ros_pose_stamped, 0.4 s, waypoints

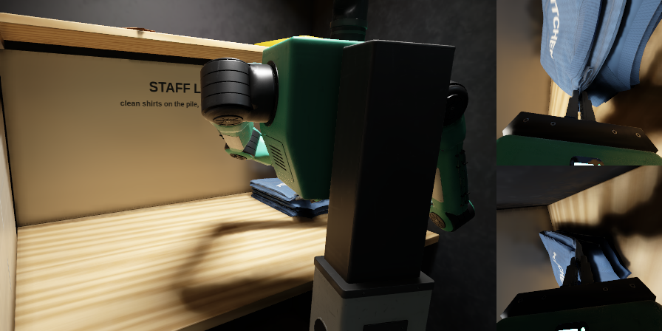R 697 -351 91, 73 34 -59, -54 -25 -81, 7. L 607 -139 90, 73 35 -59, -53 -25 -81, 5. Base. Camera -638 362 493, 95 -22 -21, -22 -98 4
right_pose: {position: {x: 0.6970, y: -0.3509, z: 0.0915}, orientation: {x: -0.752, y: 0.479, z: -0.244, w: 0.381}}
right_gripper: {position: 0.0068}
left_pose: {position: {x: 0.6066, y: -0.1387, z: 0.0897}, orientation: {x: -0.752, y: 0.479, z: -0.241, w: 0.384}}
left_gripper: {position: 0.0054}
base: {forward: 0.0000, left: 0.0000, turn_left: 0.000}

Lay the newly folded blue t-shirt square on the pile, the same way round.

right_pose: {position: {x: 0.6980, y: -0.3496, z: 0.0940}, orientation: {x: -0.752, y: 0.480, z: -0.244, w: 0.381}}
right_gripper: {position: 0.0178}
left_pose: {position: {x: 0.6073, y: -0.1375, z: 0.0914}, orientation: {x: -0.750, y: 0.479, z: -0.240, w: 0.388}}
left_gripper: {position: 0.0184}
base: {forward: -0.0001, left: -0.0002, turn_left: 0.000}
